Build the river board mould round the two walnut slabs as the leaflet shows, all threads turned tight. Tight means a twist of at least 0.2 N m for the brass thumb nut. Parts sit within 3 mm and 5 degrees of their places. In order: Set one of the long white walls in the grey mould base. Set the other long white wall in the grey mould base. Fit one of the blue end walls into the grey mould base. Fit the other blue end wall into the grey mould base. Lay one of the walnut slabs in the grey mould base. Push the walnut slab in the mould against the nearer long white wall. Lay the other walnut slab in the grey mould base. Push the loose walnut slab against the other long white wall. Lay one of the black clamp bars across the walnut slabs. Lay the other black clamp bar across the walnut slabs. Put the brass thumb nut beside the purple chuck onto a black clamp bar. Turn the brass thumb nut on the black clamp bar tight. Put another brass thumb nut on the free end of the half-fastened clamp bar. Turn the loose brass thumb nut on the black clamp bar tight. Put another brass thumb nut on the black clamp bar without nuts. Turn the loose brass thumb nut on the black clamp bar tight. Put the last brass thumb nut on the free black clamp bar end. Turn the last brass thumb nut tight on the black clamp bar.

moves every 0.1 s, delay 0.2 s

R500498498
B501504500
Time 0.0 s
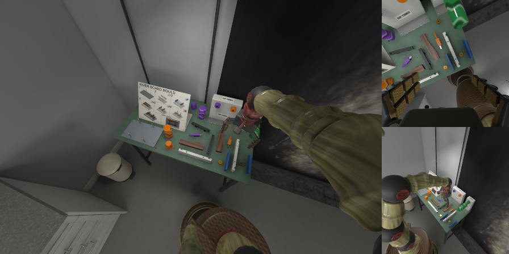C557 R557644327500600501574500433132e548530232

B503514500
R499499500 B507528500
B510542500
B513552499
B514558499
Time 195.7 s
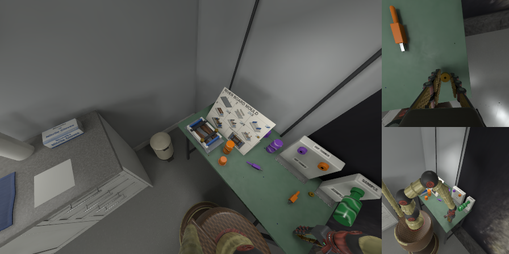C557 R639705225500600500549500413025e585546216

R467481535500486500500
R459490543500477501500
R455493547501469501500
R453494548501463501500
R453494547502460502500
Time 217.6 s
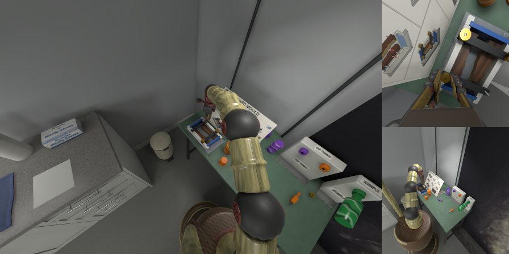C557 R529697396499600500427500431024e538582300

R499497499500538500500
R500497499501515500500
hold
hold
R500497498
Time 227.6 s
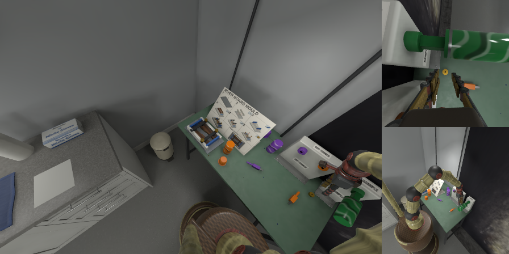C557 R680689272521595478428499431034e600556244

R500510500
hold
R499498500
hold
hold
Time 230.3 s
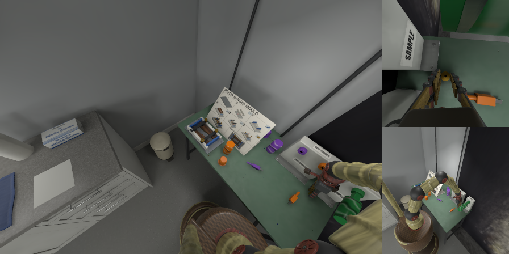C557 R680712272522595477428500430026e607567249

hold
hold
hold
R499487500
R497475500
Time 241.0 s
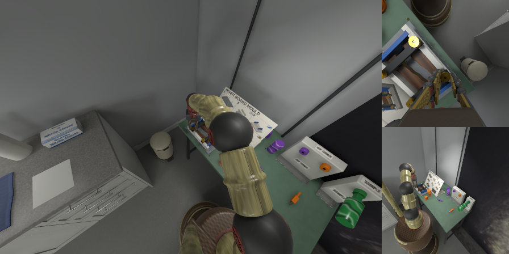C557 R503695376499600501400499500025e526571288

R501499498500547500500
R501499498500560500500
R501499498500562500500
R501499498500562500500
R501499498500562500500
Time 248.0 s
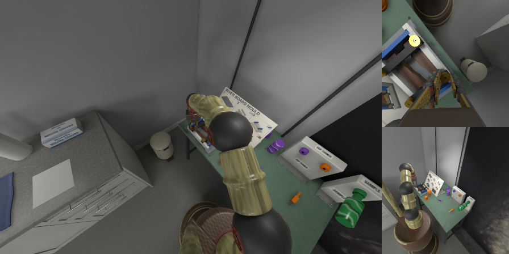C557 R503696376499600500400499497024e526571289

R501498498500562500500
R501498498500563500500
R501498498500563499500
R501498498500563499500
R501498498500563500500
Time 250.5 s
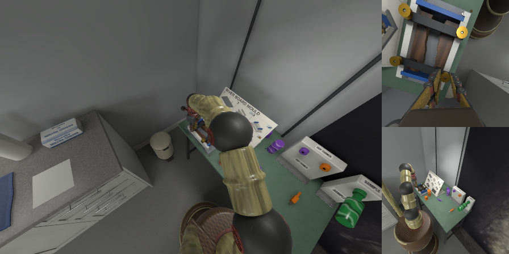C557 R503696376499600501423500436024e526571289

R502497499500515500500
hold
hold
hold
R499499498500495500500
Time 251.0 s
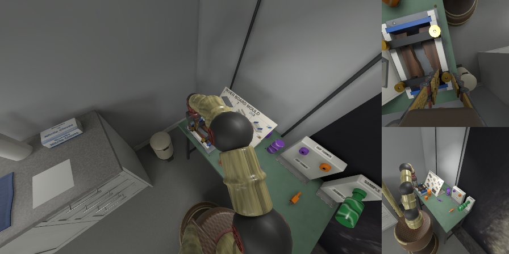C557 R503696376499600501410500456035e526571289

R499498498500475500500
R500498498500452500500
R500498499500440500500
R500498499500438500500
R500498498500438500500
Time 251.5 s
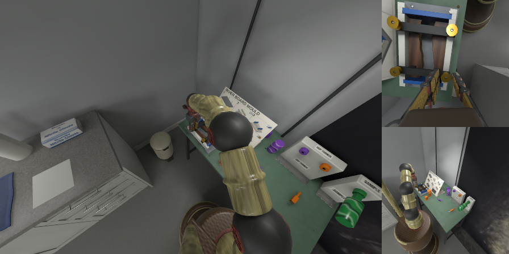C557 R503696376499600500449500414034e526571289

R500498498500438500500
R500498498500438500500
R500498499500438500500
R501498499500438500500
R501498499500438501500
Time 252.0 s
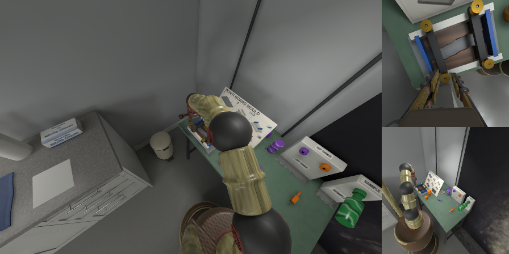C557 R503696376500600500555500417034e525571289

R500498498500438501500
R500498498500438500500
R500498498501438500500
R500498499501438500500
R500498498500438500500
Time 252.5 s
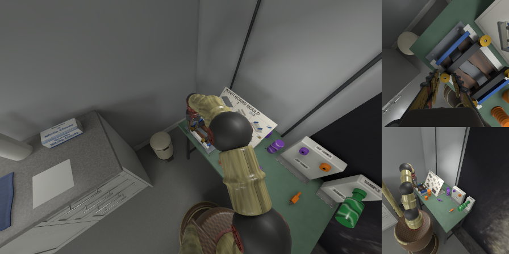C557 R503696376500600501599500514034e526571289

R500498498500438500500
R500498499500438500500
R501498499500438500500
R500498498500438500500
R500498498500438500500
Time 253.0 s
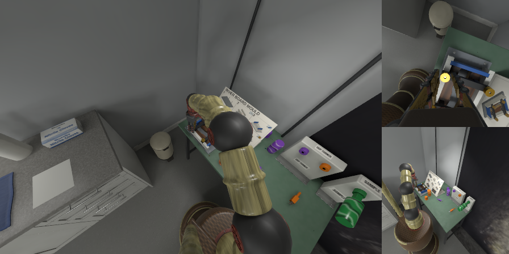C557 R503696376500600500530500595034e526571289

R500498498501438500500
R500498499501438500500
R500498499500438500500
R500498499500438500500
R500498498500438500500
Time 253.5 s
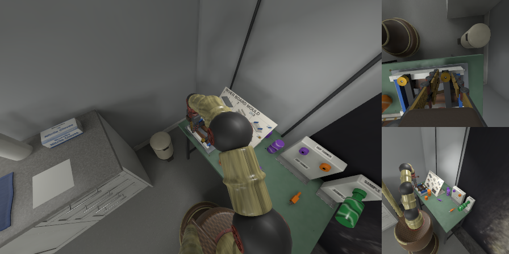C557 R503696376500600501427499569034e525571289

R500497498500442500465
R500497498500463500500
R500498498500485500500
hold
hold
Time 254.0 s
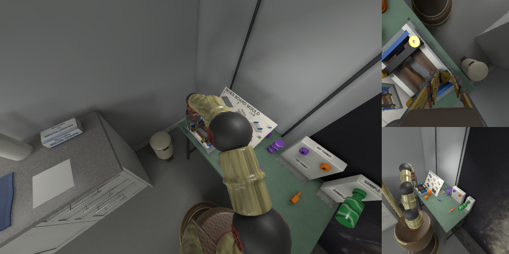C557 R503696376500600501400500497034e525571289

hold
R501498499
hold
hold
hold
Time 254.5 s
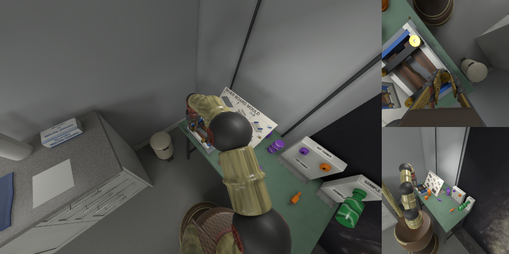C557 R503696376500600500400500497025e526571289

hold
hold
R501498499500525500500
R501498499500550500500
R501498499500562500500
R501498499500563500500
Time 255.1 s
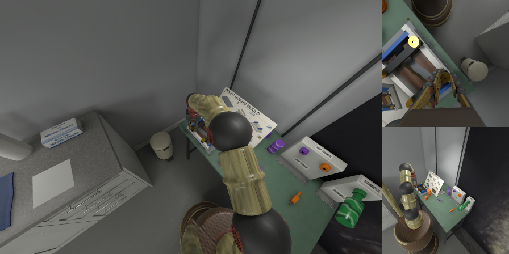C557 R503696376500600500402500520024e526571289

R501498499500563500500
R501498498500563500500
R501498498500563500500
R501498498500563500500
R501498498500563500500
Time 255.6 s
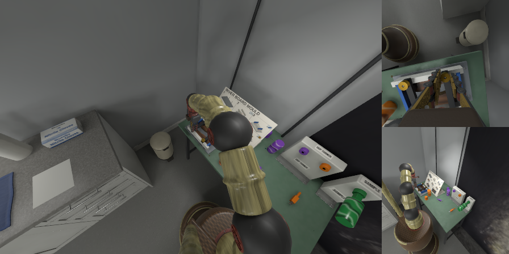C557 R503696376499600501475499597024e526571289

R501498498500563499500
R501498498500563499500
R501498498500563500500
R501498498500562500500
R501498499500562500500
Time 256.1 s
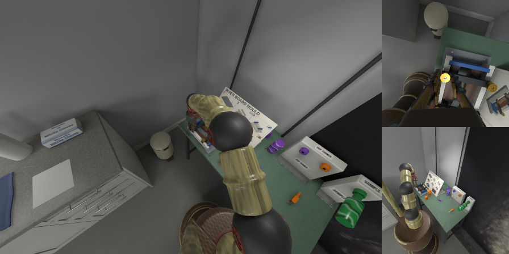C557 R503696376500600501577500564024e526571289

R501498499500562500500
R501497499500562500500
R501497499500562500500
R501497499500562500500
R501497499500562500500
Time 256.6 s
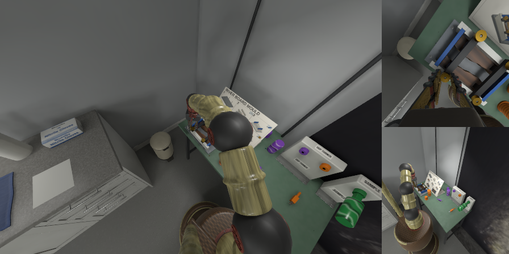C557 R503696376499600501586501448024e526571289

R501497499500562500500
R501497499500562500500
R501497499500562500500
R501497499500562500500
R501497499500563500500
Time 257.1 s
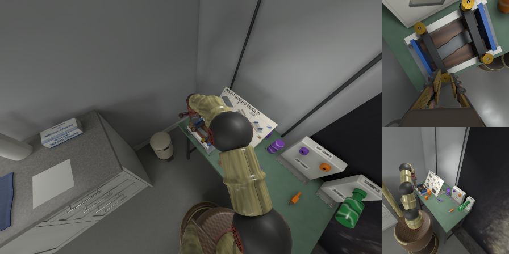C557 R503696376499600501502501400024e526571289

R501497499500563500500
R501497499500558500510
R501497499500537500500
hold
R501497499499502500500
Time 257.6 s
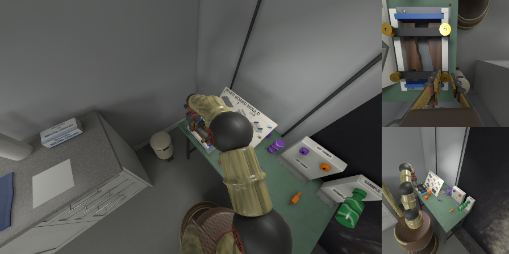C557 R503696376499600501413500450024e526570288

hold
R500497499500500500500
R499498498500496500500
R499498498500477500500
R500499498501457500500
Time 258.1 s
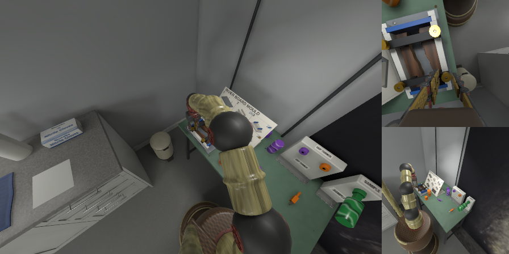C557 R503696376499600500411500455034e525571289

R501499499501447500500
R501498499500445500500
R500497499500445500500
R500498498500445500500
R500498498500445500500
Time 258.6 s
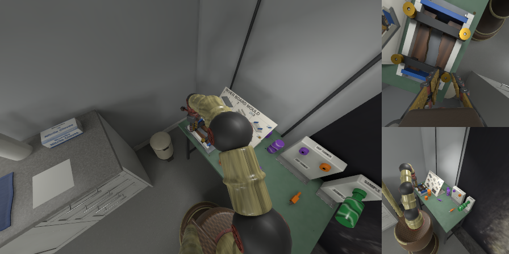C557 R503696377500600501471500404034e526571289

R500498498500445500500
R500498499500445500500
R500498498500445500500
R500498498500445500500
R500498498500445500500
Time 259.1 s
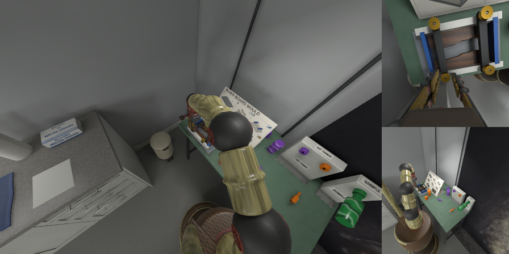C557 R503696376500600501572501430034e525571289

R500498499500445500500
R500498499500445500500
R501498499500445500500
R501498498500448500465
R500498498500467500500
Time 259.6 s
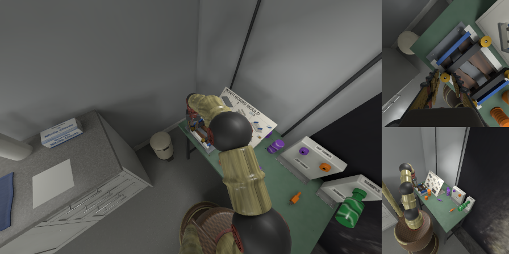C557 R503696376500600500599500513034e525571289

R500498498500487500500
hold
hold
hold
hold
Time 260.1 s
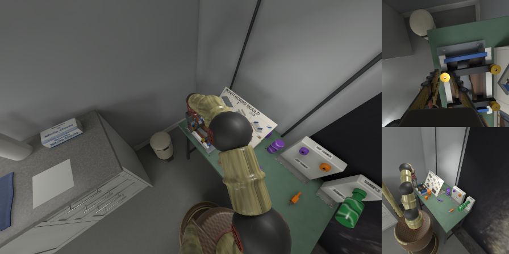C557 R503696376500600500586500550026e525571289

hold
hold
hold
hold
hold
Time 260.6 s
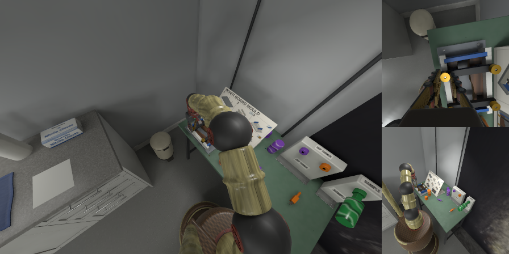C557 R503696376500600500586500550025e526571289

R500498499501524500500
R500498499501547500500
R500498499500558500500
R501498499500558500500
R501498499501558500500
R501498499501558500500
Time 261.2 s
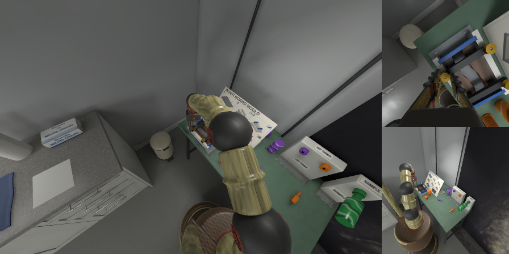C557 R503696376500600500599500489025e526571289

R501498500500559500500
R501498500500559500500
R501498499500559499500
R501498499501559499500
R501497499501559499500
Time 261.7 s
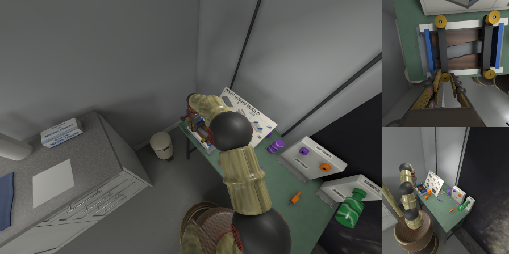C557 R503696376499600500540500408025e526571289

R501497499500560500500
R502497499500560500500
R502497499501556500500
R501497499501536499500
R501497499500515499500
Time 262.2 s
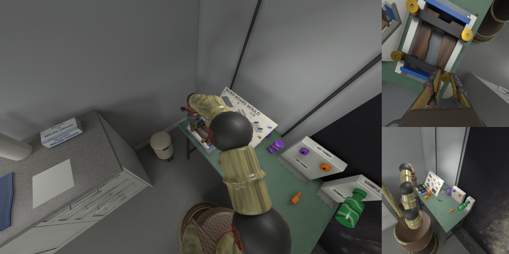C557 R503696376499600500440499420025e526571289

hold
hold
R501497499501500500514
hold
hold
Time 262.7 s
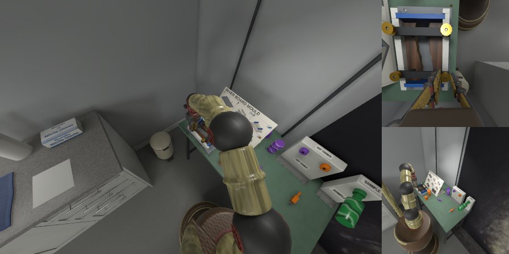C557 R503696376499600500424500435025e526571289

hold
hold
R499499498
hold
hold
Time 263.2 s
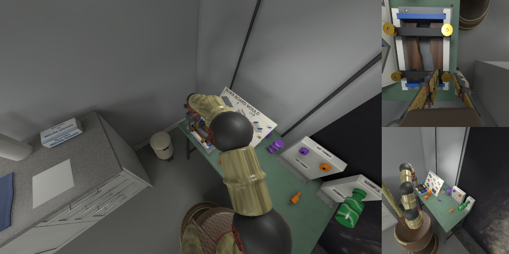C557 R503696376499600501424500435039e525571289

hold
R501487499
R501475499500500500521
R502459499
R505451497
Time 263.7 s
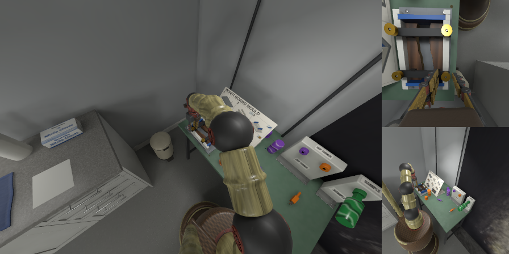C557 R503691376499600501424500435039e526568287

R512447498
R517451498
R519463498
R517476498
R510489498
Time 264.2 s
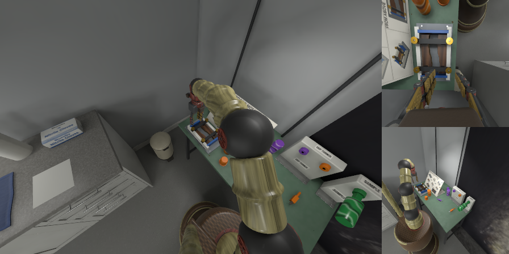C557 R509668376499600501424500435060e531558280

hold
hold
hold
hold
hold
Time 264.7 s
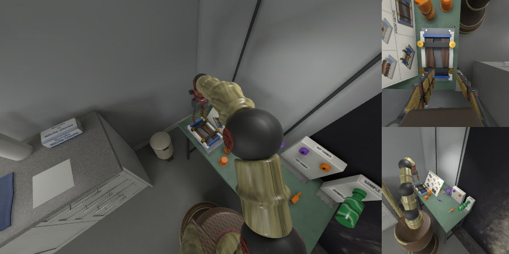C557 R512666376499600501424500435060e532557279

hold
hold
hold
hold
hold
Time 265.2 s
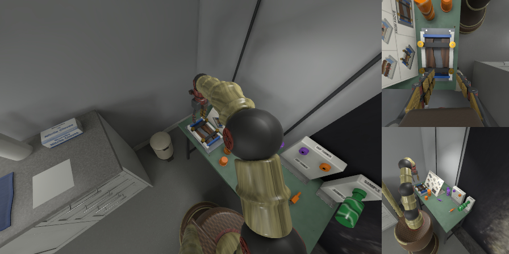C557 R512666376499600501424500435060e532557279

hold
hold
hold
hold
hold
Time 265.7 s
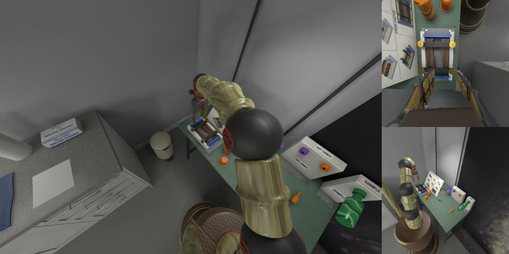C557 R512666376499600501424500435060e532557279

done
